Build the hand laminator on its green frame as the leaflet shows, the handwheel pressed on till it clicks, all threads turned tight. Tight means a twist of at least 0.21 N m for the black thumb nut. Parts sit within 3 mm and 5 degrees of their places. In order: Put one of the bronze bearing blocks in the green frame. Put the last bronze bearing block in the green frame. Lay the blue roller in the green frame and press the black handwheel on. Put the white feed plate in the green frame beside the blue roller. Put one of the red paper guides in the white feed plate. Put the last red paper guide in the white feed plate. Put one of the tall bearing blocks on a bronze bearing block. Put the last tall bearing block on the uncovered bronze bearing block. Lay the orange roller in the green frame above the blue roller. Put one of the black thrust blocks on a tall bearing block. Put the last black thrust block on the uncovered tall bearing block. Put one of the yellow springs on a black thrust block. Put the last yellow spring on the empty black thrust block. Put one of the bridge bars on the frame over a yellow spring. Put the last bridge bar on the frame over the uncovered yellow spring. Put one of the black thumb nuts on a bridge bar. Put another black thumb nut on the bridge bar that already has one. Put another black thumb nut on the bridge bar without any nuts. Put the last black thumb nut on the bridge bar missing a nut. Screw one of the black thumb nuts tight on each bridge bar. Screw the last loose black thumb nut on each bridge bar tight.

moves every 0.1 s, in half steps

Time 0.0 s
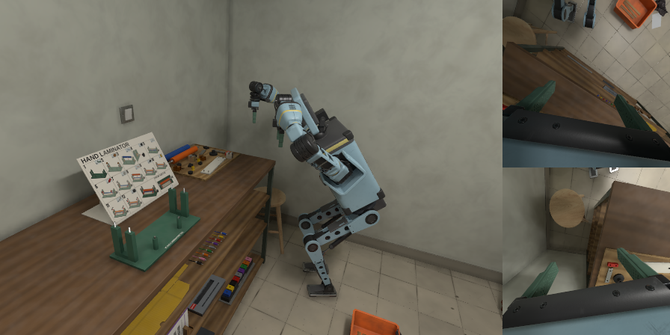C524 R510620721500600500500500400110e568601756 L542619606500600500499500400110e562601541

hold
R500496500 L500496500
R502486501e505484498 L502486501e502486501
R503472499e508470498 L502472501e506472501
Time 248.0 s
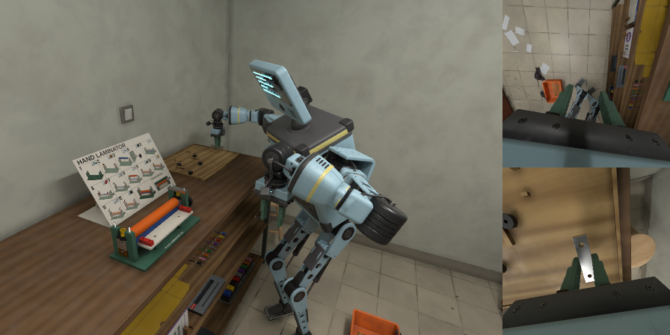C524 R451662695500600500537500593021e527605684 L522625435500600500420500560048e587597402

R483468378500504500500
R482472375e473502495
R481472374498502499500e465508493
R481472374497504501500
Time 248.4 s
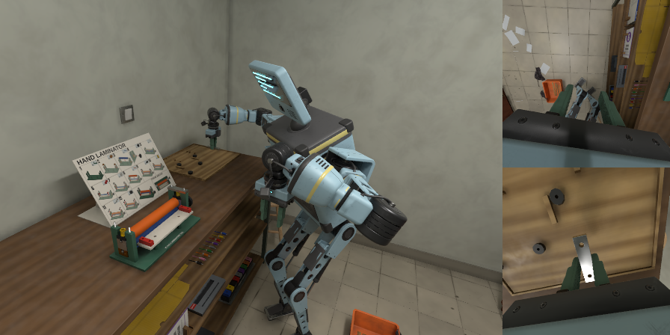C524 R447656672500600501539499592021e522605683 L522625435500600500420500560048e587597402

R481474373
R483476373498502499500
R481476374498502499500
R481476374498504499500
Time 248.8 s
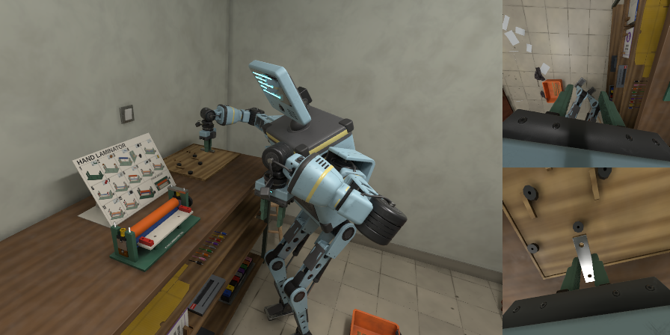C524 R442650642500600500541500591021e509604679 L522625435500600500420500560048e587597402

R482476375500504500500
R482476375500504500500
R482478375
R481480374498502499500e416492437
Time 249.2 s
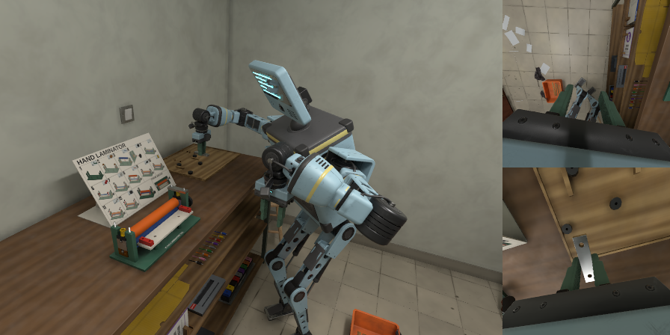C524 R438645615500600501543499590021e490604669 L522625435500600500420500560048e587597402

R481480374498504499500e417486426
R482480375e420488419
R483482373499504502500e425488411
R483482373e432486405
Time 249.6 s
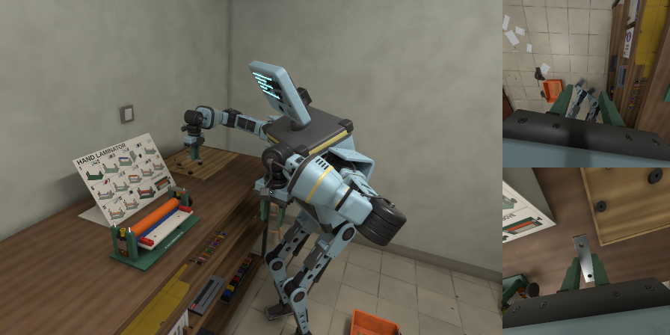C524 R433641588500600501546499589021e473602652 L522625435500600500420500560048e587597402

R481480374499502502500
R482486375500504500500
R481486374
R481488373499502502500
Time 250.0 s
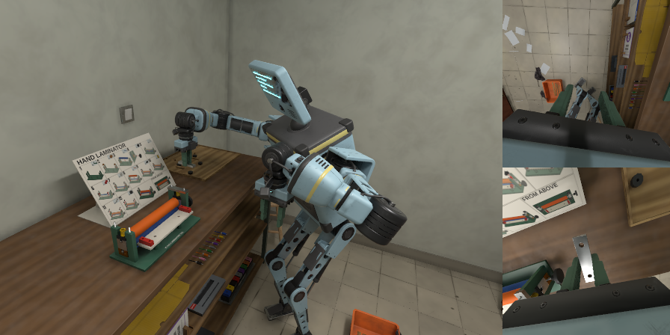C524 R429637561500600501548499588021e460599629 L522625435500600500420500560048e587597402

R482490375499502502500
R482490380500504500500
R484492394
R488494412499502502500
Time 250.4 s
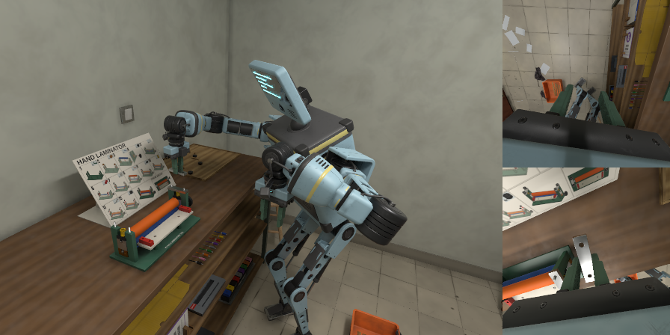C524 R425635537500600501550499587021e456596603 L522625435500600500420500560048e587597402

R490494438
R493496462
R496498482
hold
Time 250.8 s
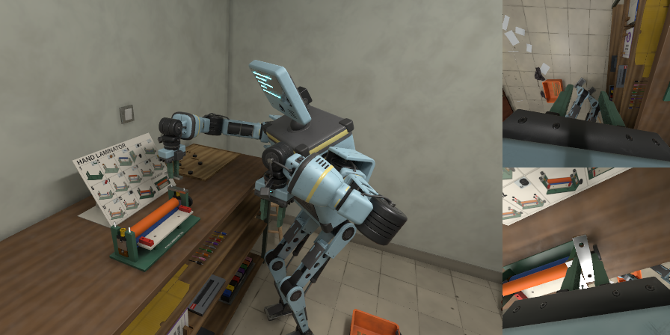C524 R423635525500600501550500586021e457596593 L522625435500600500420500560048e587597402

hold
hold
B502501501
B507506503
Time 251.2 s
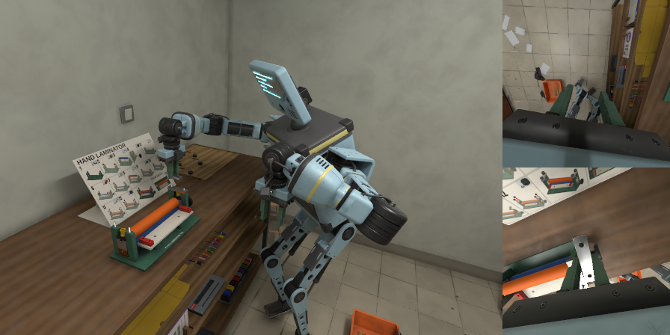C524 R423634525499600500550500587021e456596592 L522625435500600500420500560048e587597401

B514512506
B521519509
B528524511
B533529514
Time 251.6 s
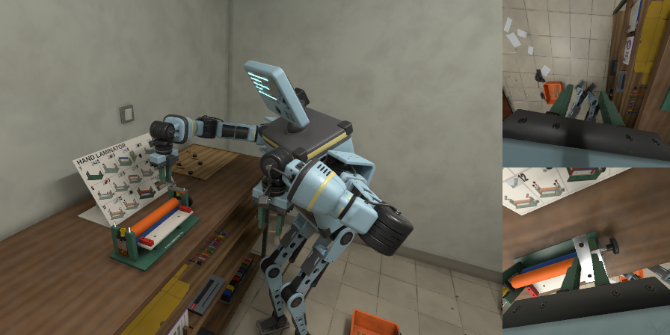C524 R418635508499600500548500588021e450596580 L520625421500600500419500558048e586597392

B537533516
B539535517
B540536517
B540535517
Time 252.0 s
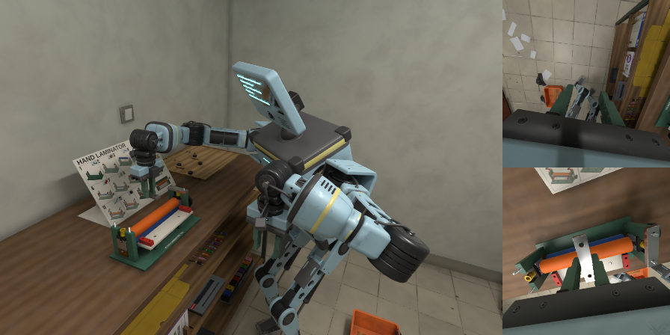C524 R411635479499600500543500590021e440596553 L516625397500600500416500554048e584597372

B539534516
B536531515
B531528513
B525523511
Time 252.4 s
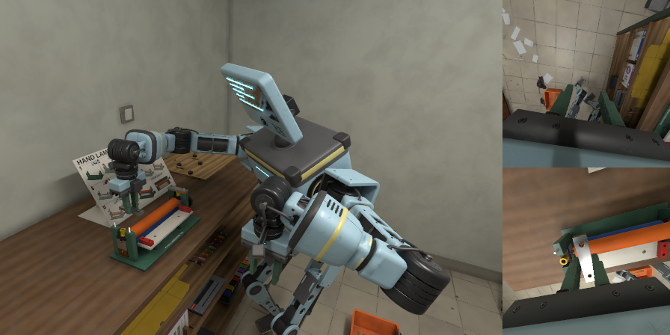C524 R405635454499600501539500592021e431596528 L514625377500600500413500550048e583597354

B519517508
B513511506
hold
hold
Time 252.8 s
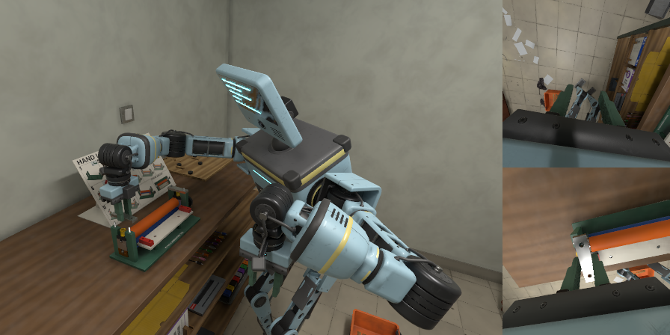C524 R404635446499600501538500593021e428596518 L514625370500600500413500549048e583597347

hold
hold
hold
hold
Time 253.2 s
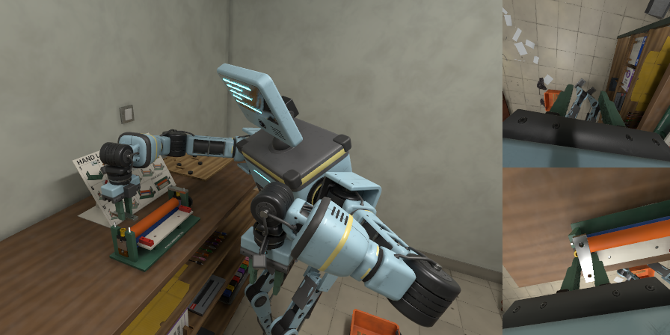C524 R404635447499600500538500593021e428596519 L514625371500600500413500549048e583597347

hold
hold
R498504487
R493512474
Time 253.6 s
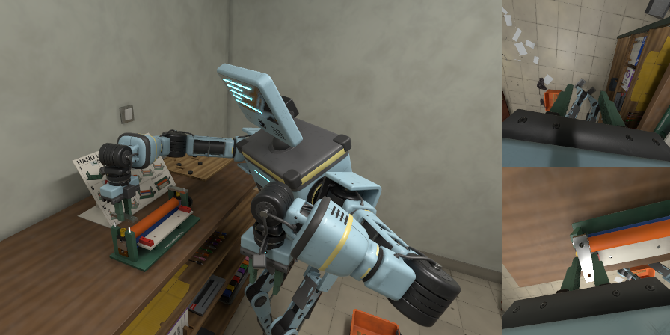C524 R404635445500600500538500593021e428596517 L514625371500600500413500549048e583597347

R493516474
R494516486502502501500
R498514495
R501512498
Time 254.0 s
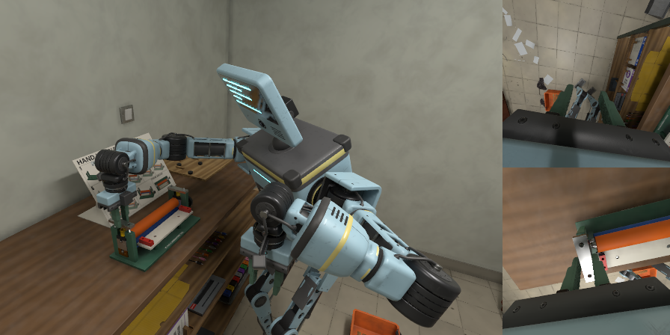C524 R403639442499600501539499592021e429597513 L514625371500600500413500549048e583597347

hold
hold
hold
R500510500
R499520502
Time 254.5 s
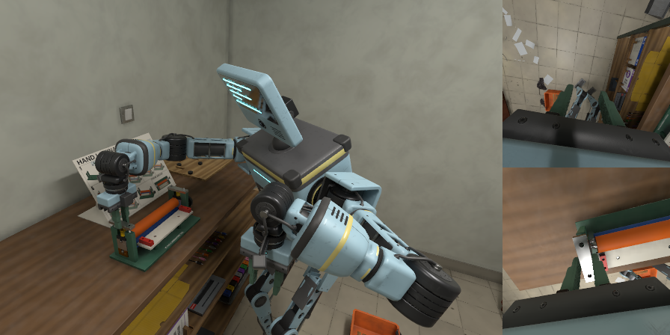C524 R403640442499600501538499592021e429598513 L514625371500600500413500549048e583597347

R499522502
R500514500
hold
hold
